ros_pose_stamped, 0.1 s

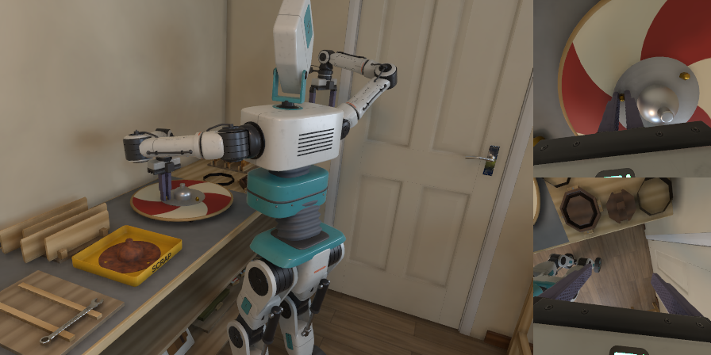R 316 -478 359, 0 0 -100, 0 -100 0, 128. L 523 219 41, 0 0 -100, 15 -99 0, 12. Base. Camera -810 904 684, 68 -64 -35, -67 -74 5
right_pose: {position: {x: 0.3157, y: -0.4784, z: 0.3590}, orientation: {x: -1.000, y: 0.001, z: 0.000, w: 0.000}}
right_gripper: {position: 0.1280}
left_pose: {position: {x: 0.5230, y: 0.2195, z: 0.0410}, orientation: {x: -0.997, y: -0.076, z: 0.000, w: 0.000}}
left_gripper: {position: 0.0119}
base: {forward: 0.0000, left: 0.0000, turn_left: 0.000}

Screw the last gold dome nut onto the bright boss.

right_pose: {position: {x: 0.3158, y: -0.4782, z: 0.3591}, orientation: {x: -1.000, y: 0.000, z: 0.000, w: 0.000}}
left_pose: {position: {x: 0.5224, y: 0.2203, z: 0.0400}, orientation: {x: -0.984, y: 0.180, z: 0.000, w: 0.000}}
left_gripper: {position: 0.0000}
